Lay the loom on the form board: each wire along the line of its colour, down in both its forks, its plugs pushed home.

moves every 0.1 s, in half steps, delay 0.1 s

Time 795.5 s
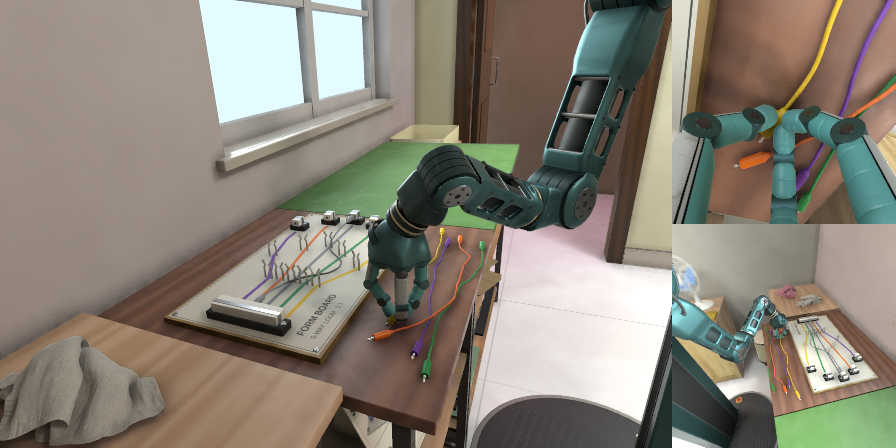C522 R518596393500600500584500445002t500484651i506503650m495503650e587561414

R464438497503490506500t500520489i477486482m523487482
R436442494505488507500i478487483m522488483
R413458489503488506500
R400476491503488506500
R397490505503488506500i477486482m523487482
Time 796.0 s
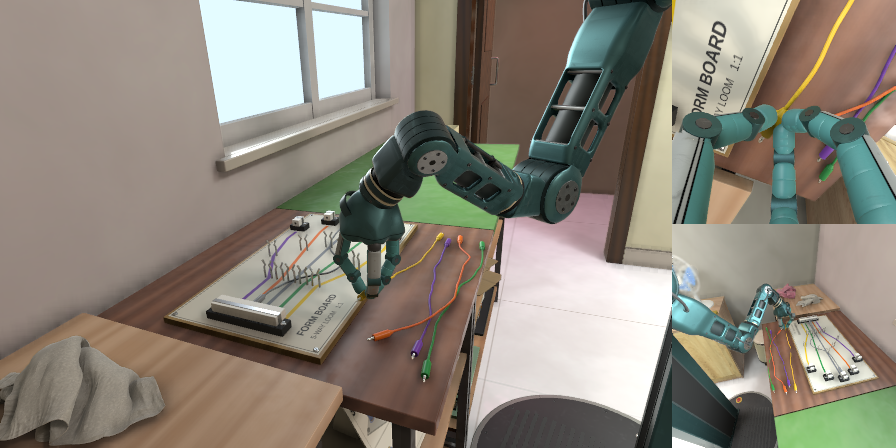C522 R504584392495600503588506453003t500484651i506503650m494503650e577556410

R398498521503488506500t500523487i474484478m526485478
R405504536503490506500t500524485i473483476m527485476
R414512537503490508500i473483476
R438526528503490508500i473483476
R464532515i473483476
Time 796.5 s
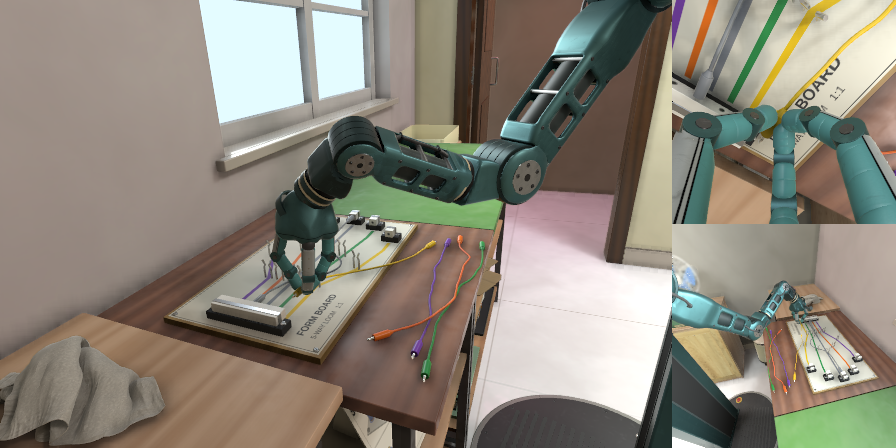C522 R478586399489599505592512462002t500485651i506503650m495503650e561546411

R485522506501496504500t500524486i473483477
Rt500523487i475484478m526485478
Rt500520490i479486483m522487483
Rt500520489i479486483
R500502500i479486483
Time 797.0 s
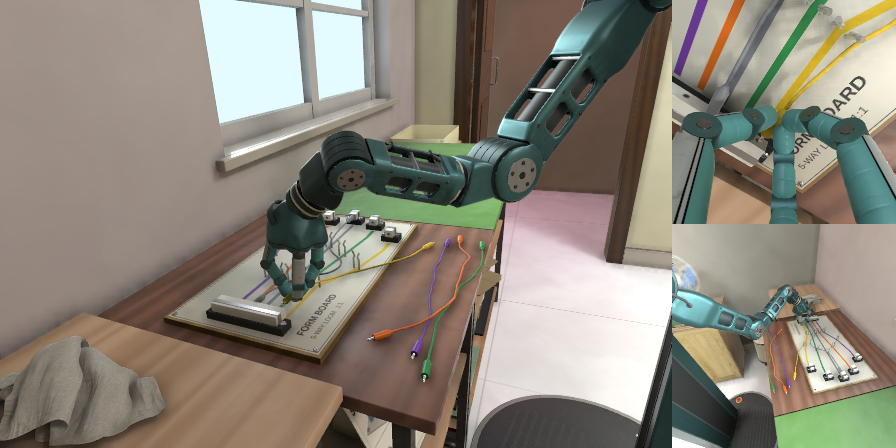C522 R476589400487599506592514464003t500484651i506503650m494503650e561546411

R498510498i479486483m522487482
R497514494i479486483
R495508491i479486483
R495502489i479486483
R494498487i479486483
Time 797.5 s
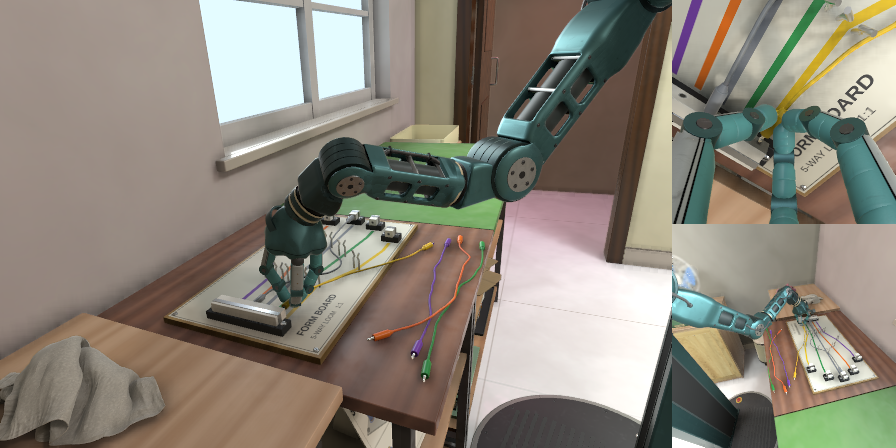C522 R475590398487599506592514464003t500484651i506503650m494503650e561546411

R496498487i479486483
R495498489t500522487i476484480m524486479
Rt500525485i474483477m527485476
Ri474483477
R497498492i474483477
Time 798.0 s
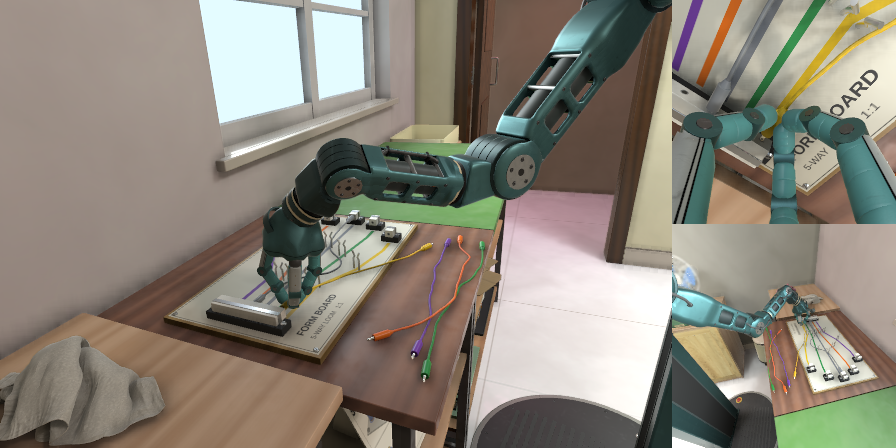C522 R475591398487599506592514464002t500484651i506503650m495503650e560545410

Ri474483477
R494496487494498503500i474483477
R490496481489498505500i474483477
R487498472489500505500i474483477
R484496466i474483477
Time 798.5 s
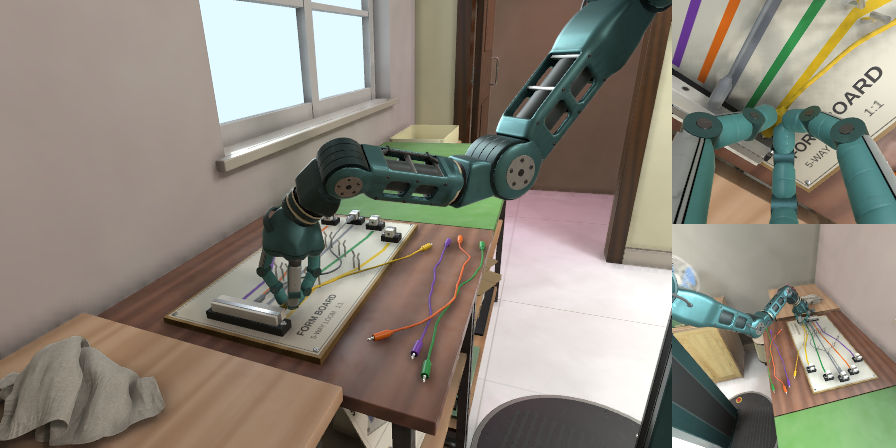C522 R475591397487599503592514463002t500484651i506504650m495503650e560545410

Rt500524485i472484475
R488496470
R489496474496496503500
hold
hold
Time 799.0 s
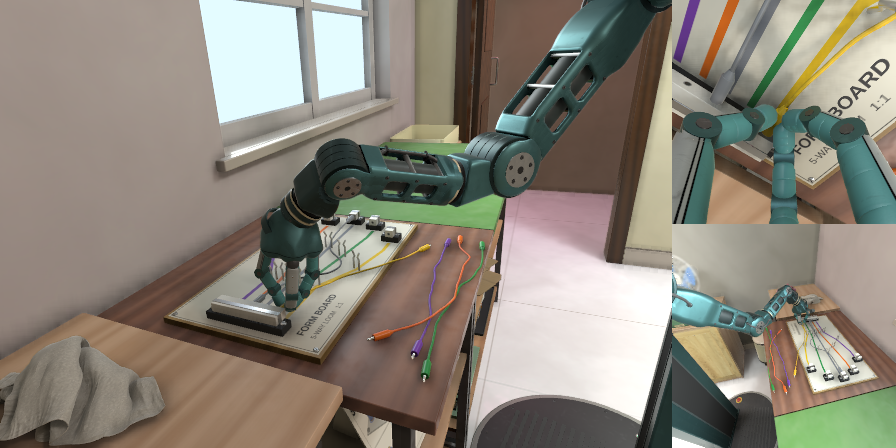C522 R474591396486599503592514463002t500484651i506503650m495503650e559544409

R495498489t500523487i473485477m525486478
R502496500496498503500t500514492i485491487m514492488
R503496504t500498499i505503499m494503499
R503492506t500490501i516509502m483510502
R503482506t500489501i517510503m483510503
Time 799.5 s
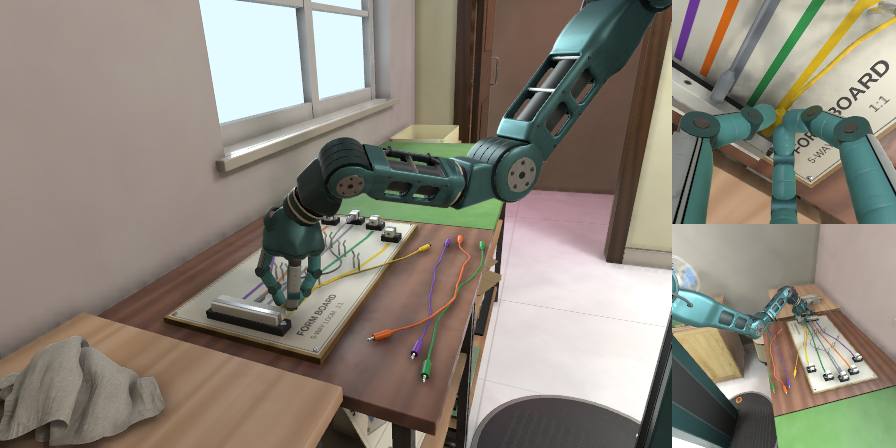C522 R474590396485599501592514464007t500482651i508505649m493504649e561546411

R505476509t500491502
R503484506t500497501i506503501
hold
Rt500501500
hold
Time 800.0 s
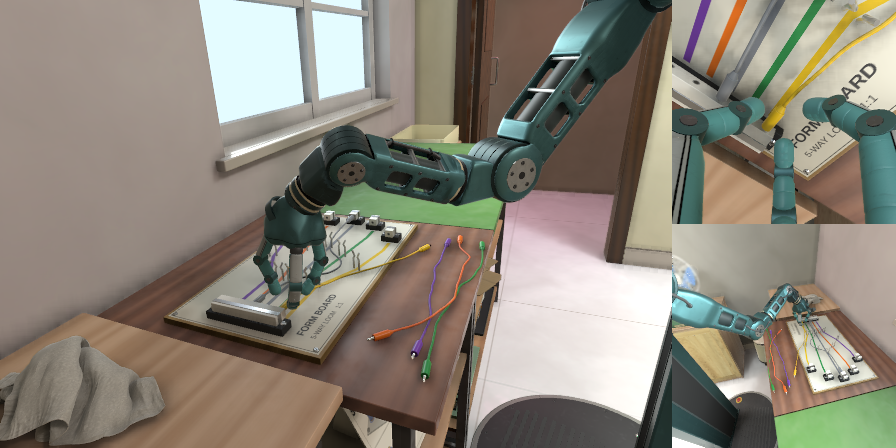C522 R475587397485599501592514464037t500473653i523513652m477513652e561546411

R500494500500502500500t500501500i499500500m501500500
R504474502498504500500t500501500
R511454509498508498500
R538460533499512496500
R565478555499516494500
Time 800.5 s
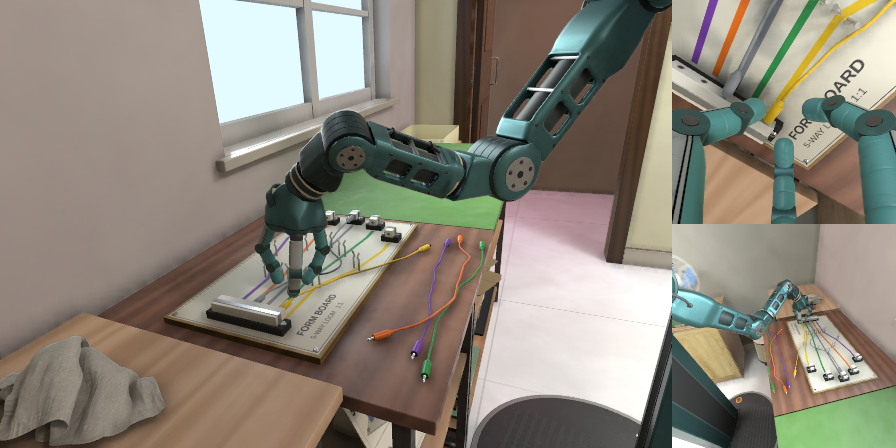C522 R477581399485599500591513460035t500474653i523513652m478513652e561546411

R584494571499518494500
R585498574499518494500
R585500574499518494500
R586502572499518494500
R585502574501518492500
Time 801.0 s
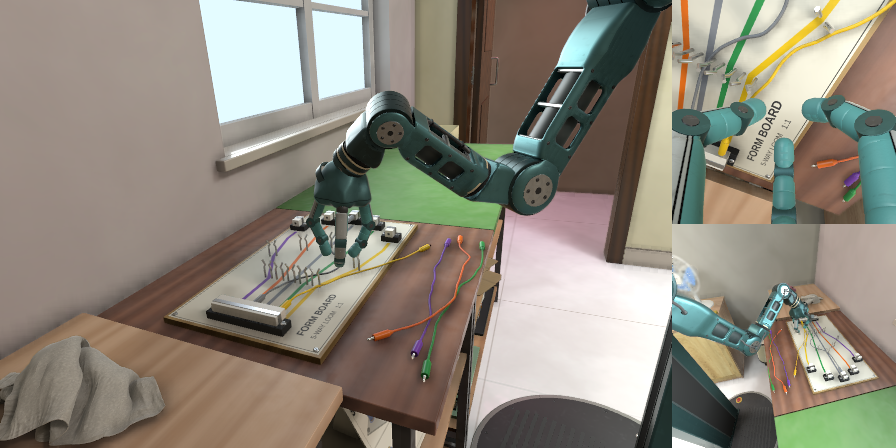C522 R497579416490599500584509446035t500474653i523513652m478513652e573555419

R585502574501518492500
R585500574499518494500
R585502574499520494500
R583506573499520494500
R582514571499518492500
